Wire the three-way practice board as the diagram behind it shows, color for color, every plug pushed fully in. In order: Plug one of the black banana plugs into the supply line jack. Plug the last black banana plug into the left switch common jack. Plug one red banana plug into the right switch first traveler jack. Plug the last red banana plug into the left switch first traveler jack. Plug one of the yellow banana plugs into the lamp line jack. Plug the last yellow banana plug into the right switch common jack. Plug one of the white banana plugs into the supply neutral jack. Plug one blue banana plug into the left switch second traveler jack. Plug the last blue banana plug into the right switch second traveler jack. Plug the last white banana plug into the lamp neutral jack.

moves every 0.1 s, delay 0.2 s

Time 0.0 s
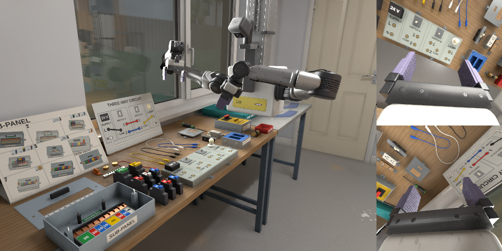C517 R478547617491598481407485467094e466531701 L538565537458589517536500593094e633538502

hold
R500499500 L500499500
R500496500e500496500 L500496500e500496500
R500493500e500492500 L500493500e500492500
R500490500e500489500 L500489500e500489500
R500486500e500486500 L500486500e500486500
R500482500e500482500 L500483500e500482500
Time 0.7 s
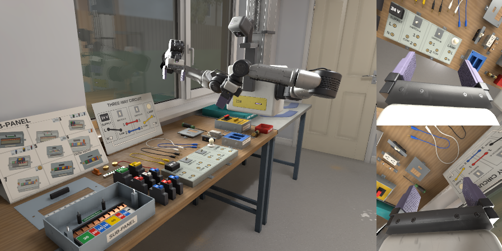C517 R478545617491598481407485467094e466528701 L538563537458589517537500593094e633535502

R500480500e500480500 L500480500e500480500
R500477500e500478499 L500476500e500478500
R500474500e500477499 L500474500e500477501
R500476500e500478499 L500477500e500478500
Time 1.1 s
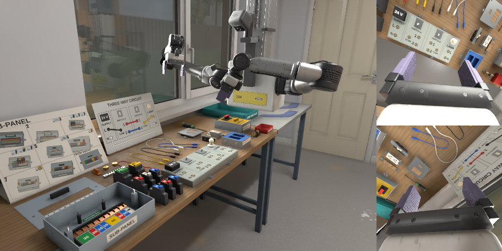C517 R478536617491598481407485467094e466519701 L538555537458589517537500593094e633526502

R500479500e500479500 L500479500e500479500
R500479500e500479500 L500478500e500479500
R500478500e500479500 L500478500e500479500
R500479500e500479500 L500479500e500479500
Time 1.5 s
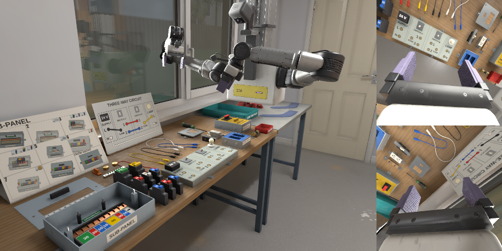C517 R478526617491598481407485467094e466509700 L538544537458589517536500593094e633516502

R500481500e500480500 L500481500e500480500
R500480500e500480500 L500480500e500480500
R500480500e500480500 L500480500e500480500
R500480500e500480500 L500480500e500480500
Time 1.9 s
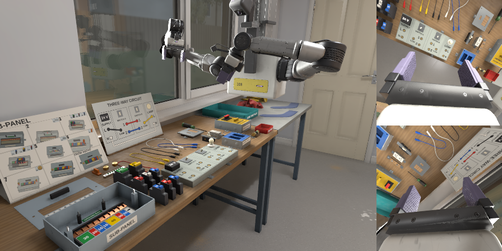C517 R478517617491598481407485467094e466500700 L538535537458589517537500593094e633507502

R500480500e500479500 L500480500e500480500
R500480500e500479500 L500480500e500479500
R500478500e500479500 L500478500e500478500
R500479500e500479500 L500479500e500479500
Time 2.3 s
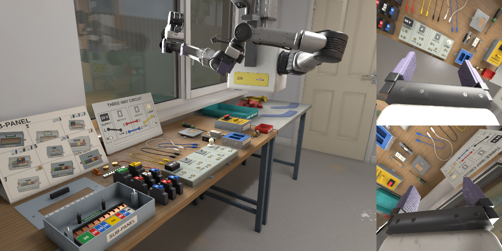C517 R478508617491598481407485467094e466491700 L538526537458589517537500593094e633498502

R500480500e500479500 L500480500e500480500
R500479500e500479500 L500479500e500479500
R500479500e500479500 L500479500e500479500
R500479500e500479500 L500478500e500479500
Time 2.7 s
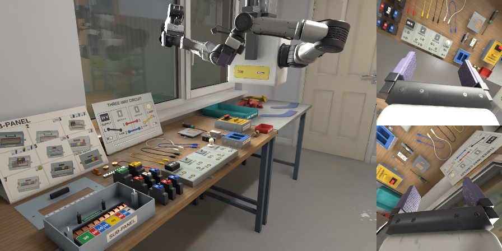C517 R478499617491598481407485467094e466482700 L538517537458589517537500593094e633489502

R500480500e500480500 L500480500e500480500
R500481500e500481500 L500481500e500480500
R500480500e500480500 L500480500e500480500
R500480500e500480500 L500480500e500480500
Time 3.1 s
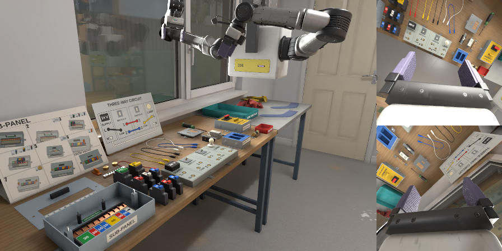C517 R478490617491598481407485467094e466473700 L538508537458589517537500593094e633480502

R500480500e500480500 L500480500e500480500
R500480500e500480500 L500480500e500480500
R500480500e500480500 L500480500e500480500
R500481500e500480500 L500481500e500481500
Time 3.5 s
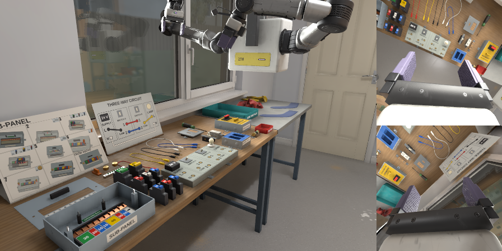C517 R478481617491598481407485467094e466464700 L538499537458589517537500593094e633471502

R500480500e500480500 L500480500e500480500
R500480500e500480500 L500480500e500480500
R500480500e500480500 L500480500e500480500
R500480500e500480500 L500480500e500480500
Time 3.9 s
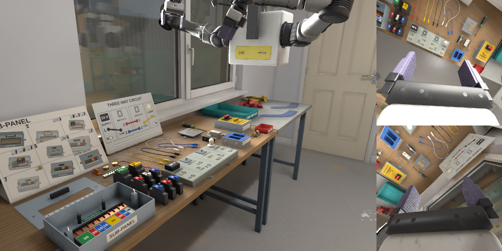C517 R478472617491598481407485467094e466456700 L538490537458589517536500593094e633463502

R500480500e500480500 L500480500e500480500
R500481500e500480500 L500481500e500480500
R500484500e500481501 L500484500e500481500
R500487500e499484501 L500487500e500484499
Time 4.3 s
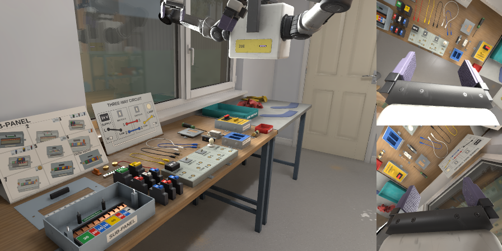C517 R478463617491598481407485467094e466447700 L538481537458589517537500593094e633454502

R500490500e499488500 L500490500e501488500
R500493500e500493500 L500493500
hold
hold
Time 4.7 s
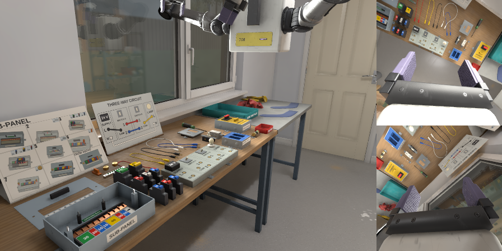C517 R478458617491598481407485467094e466442701 L538476537458589517536500593094e633448502

hold
B502500500
B507500500
B516500501
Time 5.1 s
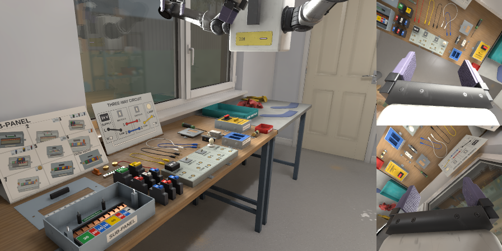C517 R478458617491598481407485467094e466441700 L537476537458589517536500593094e633448501

B526500502
B535500502
B543500502
B550500503
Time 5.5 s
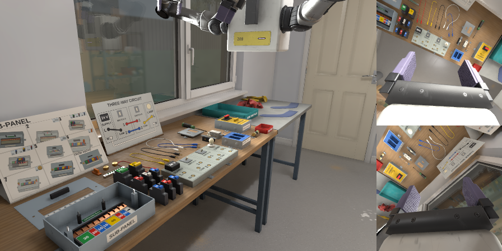C517 R472458608491598481407485466094e459441692 L532476528458589517536500593094e627448493

B556499504
B560499504
B564500504
B567499504
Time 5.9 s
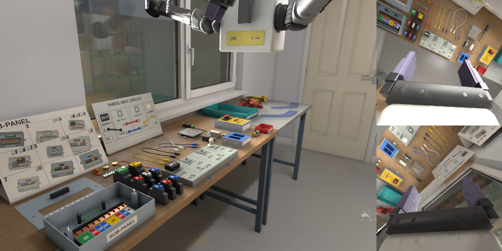C517 R457458588492598481407485465094e445441671 L518476509458589516535500594094e614448475

B568498504
B569499504
B568499504
B566498504
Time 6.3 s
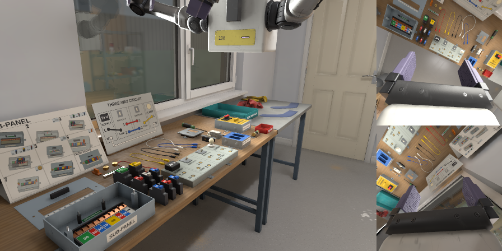C517 R440458562492598480408485464094e426441645 L502476484458589516534500594094e598448451

B562498503
B558498503
B552498503
B545498503
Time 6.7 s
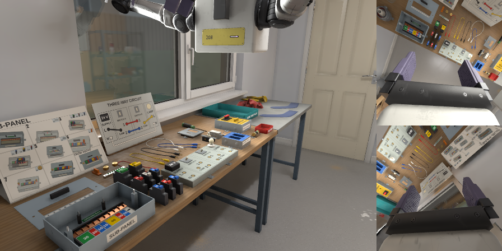C517 R424458539492598480408485463094e409441622 L486476461458589515533500594094e583448429

B538498503
B530499502
B521499501
B511499500
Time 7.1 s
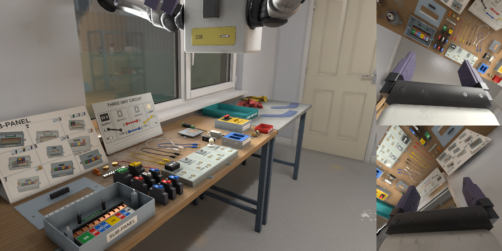C517 R413458524492598480408485463094e398441607 L477476446458589515532500595094e573448416

hold
hold
hold
hold
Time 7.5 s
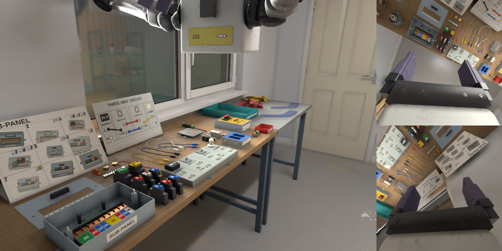C517 R412458522492598480408485463094e396441605 L475476444458589515532500595094e572448413

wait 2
R501501500500500499500
R502502499500500498500
R504503497500500497500
R506505496500501495500
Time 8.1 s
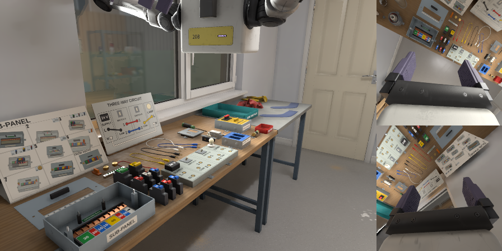C517 R412458522493598480408486463094e396442605 L475476444458589515532500595094e572448413

R508507495500501494500
R510508495500501492500
R512509494500501490500
R514510493501501489500e495507494
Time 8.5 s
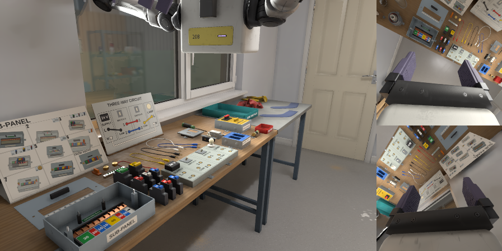C517 R415460520501598480407493464094e395442603 L475476444458589515532500595094e572448413

R516511492501502487500
R517511492501503485500
R519511492502504484500
R521511492503505483500e495508493
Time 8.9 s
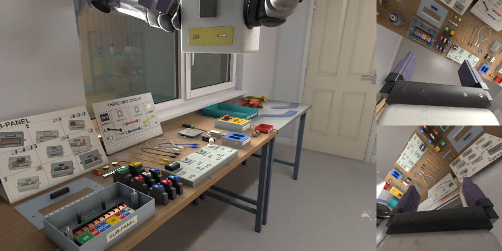C517 R421465517518597481407511466094e394444601 L475476444458589515532500595094e572448413

R522510492503505481500e495510492
R523509491503506479500e496509493
R524508491505507478500e495511493
R524507491506508478500e495512492
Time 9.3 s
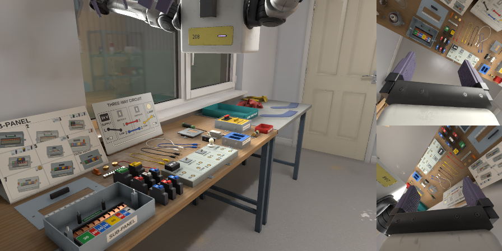C517 R431470513542589484411537474094e392447598 L475476444458589515532500595094e572448413

R523505490507510476500e495514494
R523504490509511475500e496512493
R522503489511511474500e496513492
R520501488512512473500e496515493
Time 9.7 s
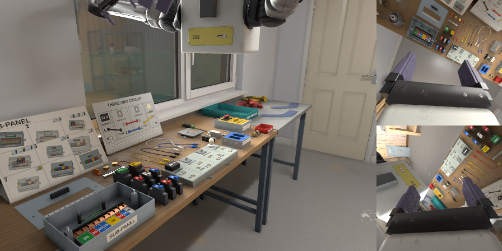C517 R441472509569571484427568491094e390453594 L475476444458589515532500595094e572448413

R517500487514514472500e496519495
R514500486516514472500e497518494
R510501484518514472500e497518496
R507501482520515472500e497520497
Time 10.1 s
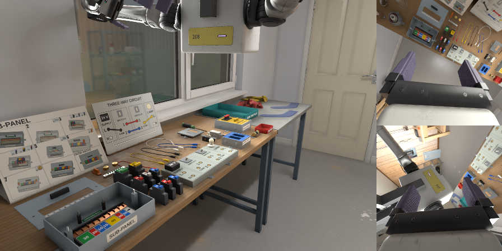C517 R450473504589542481462590519094e388460591 L475476444458589515532500595094e572448413

R504502481521515471500e498520497
R500506480523515471500e500520499
R496509480525516471500e501522499
R493513480526516471500e501521502
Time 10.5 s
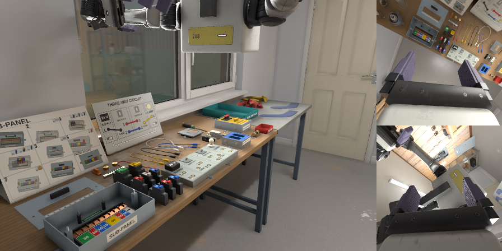C517 R452474496594509468509586551094e387469589 L475476444458589515532500595094e572448413

R491518480527515471500e502523502
R489523480529514470500e502523503
R487529482530514470500e503521505
R486535485531514471500e504521507
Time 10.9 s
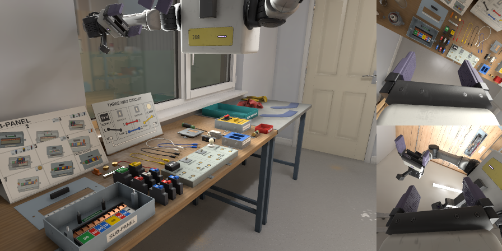C517 R449480487583487446554545572094e388478590 L475476444458589515532500595094e572448413

R487539488531513472500e505521507
R488544492531512472500e506520507
R490548496532512472500e506518509
R493552500533512472500e507519510
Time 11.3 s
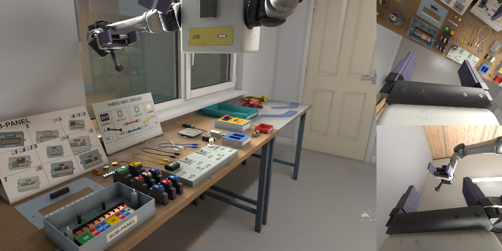C517 R443496480563486424574482565094e390488592 L475476444458589515532500595094e572448413

R496554505532511472500e508519510
R499555510532510473500e508516510
R502555515532510474500
R506554520531509474500
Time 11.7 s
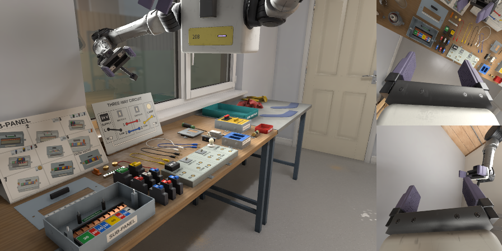C517 R441519481547505412562427529094e393495597 L475476444458589515532500595094e572448413

R510552524530508475500
R512549526530508476500
R515545529529508477500
R518541532528507478500
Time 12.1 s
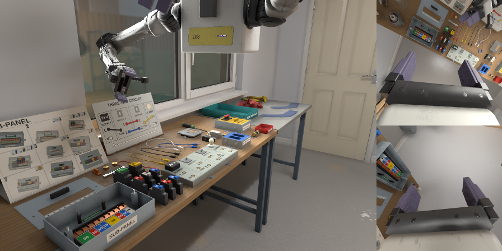C517 R444543490542530414529406481094e397501602 L475476444458589515532500595094e572448413

R520538534527506479500e509507512
R520533534526506480500e509507513
R522529534525505480500e509507513
R522524534523505482500e509505512
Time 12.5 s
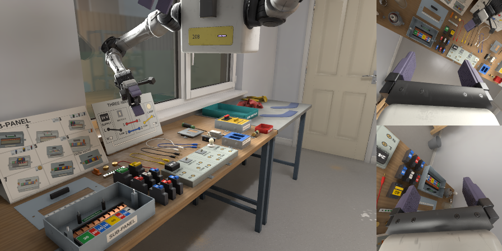C517 R452560505546550427495419442094e402505608 L475476444458589515532500595094e572448413

R522520532521504483500e508504511
R521516531520504484500e507503510
R520513529519503485500e507503510
R519510528517503487500e507502509
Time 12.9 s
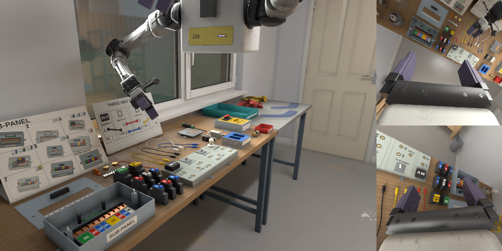C517 R461570519557558442471448420094e405507613 L475476444458589515532500595094e572448413

R517507525515502488500e506501508
R516505522514502489500e505501507
R514504519512502491500e505501506
R512503517511501492500e504501506
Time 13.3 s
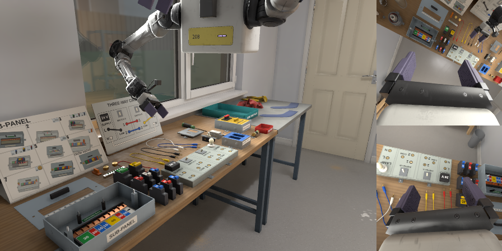C517 R469574531566560455460477411094e408507617 L475476444458589515532500595094e572448413

R510501514509501493500e503501505
R508501511507501495500e502500504
R506500508505501496500e502499503
R503500505
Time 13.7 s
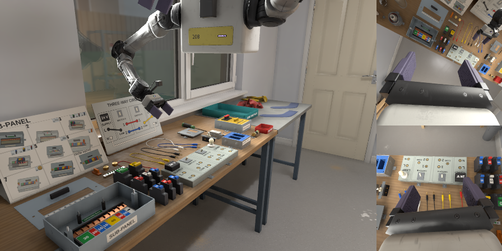C517 R474575538572558462456495410094e409508619 L475476444458589515532500595094e572448413

R501501502501500499500
hold
hold
hold
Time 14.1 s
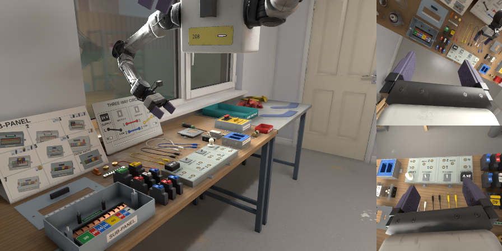C517 R475576540573557464456500410094e410508620 L475476444458589515532500595094e572448413

R500506501500500500460
R500514502500500500460
R499525505500500500460
R498535509500501500460
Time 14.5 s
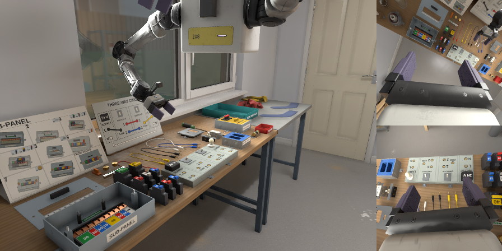C517 R475578540573557464456500410091e410509620 L475476444458589515532500595094e572448413

R497542512500501500460
R496545513500501500460
R496547512500501501468
R497547511
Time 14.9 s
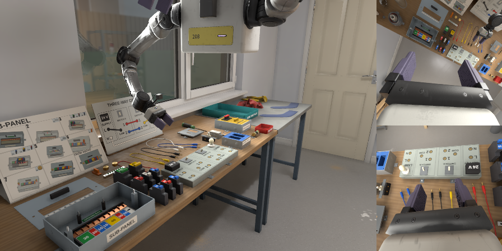C517 R474596545573557463454500411055e417517621 L475476444458589515532500595094e572448413

R498544509500501500500
R498539506
R499530504
R499519501
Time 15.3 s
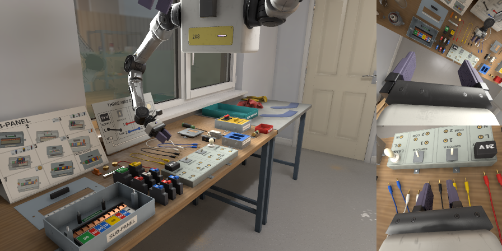C517 R473615549573557462453500412032e426528620 L475476444458589515532500595094e572448413

R499509501
hold
R500500500
hold
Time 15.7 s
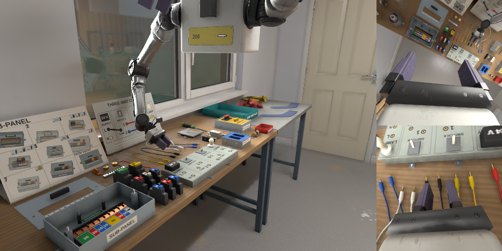C517 R473620550573557462453500412032e429531619 L475476444458589515532500595094e572448413

R501500499500500500490
R504505499
R509511497
R514516495500499500500
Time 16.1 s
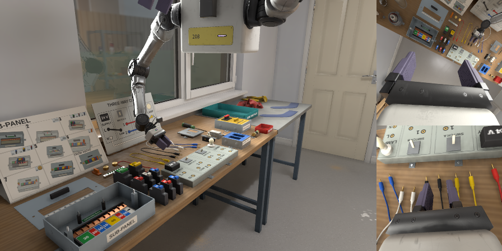C517 R473621549573557462453500412032e430532618 L475476444458589515532500595094e572448413

R514519494
R510517495
R505513498
R501509500
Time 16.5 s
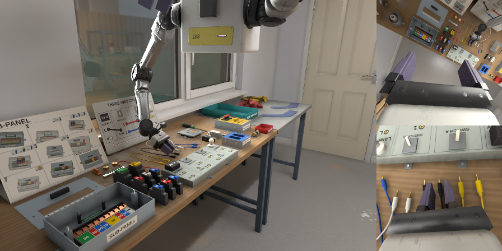C517 R479628547573557462454500411022e435538615 L475476444458589515532500595094e572448413

R500506500
hold
R500501500500500500478
hold
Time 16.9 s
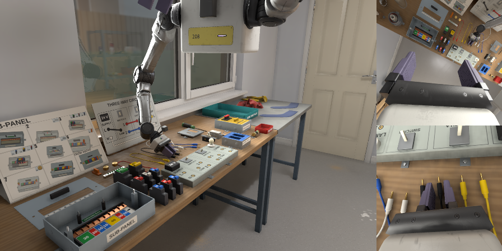C517 R479631547573557462454500411022e437540614 L475476444458589515532500595094e572448413

hold
hold
hold
hold
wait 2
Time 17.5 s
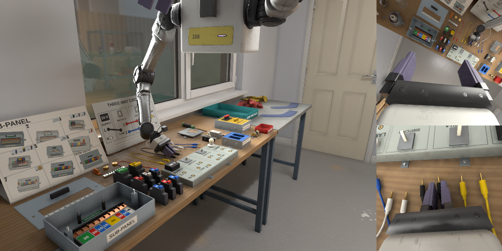C517 R479631547573557462454500411010e437540614 L475476444458589515532500595094e572448413

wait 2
R501495500501498502500
R501488499502496504500
R499480498503494506500
R498475497504491509500
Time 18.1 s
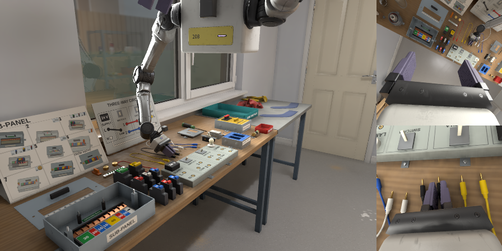C517 R479629547573559464456500410010e434538614 L475476444458589515532500595094e572448413

R499474496505489511500
R499475493505488512500
R499477491504487513500
R498478488504488515500
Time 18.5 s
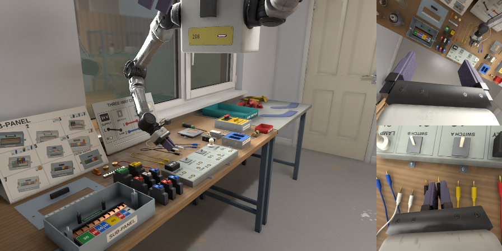C517 R479619545567571478469500405010e422531610 L475476444458589515532500595094e572448413

R499480486503489515500
R500481483502489515500
R501483480502489515500
R501484478502489516500
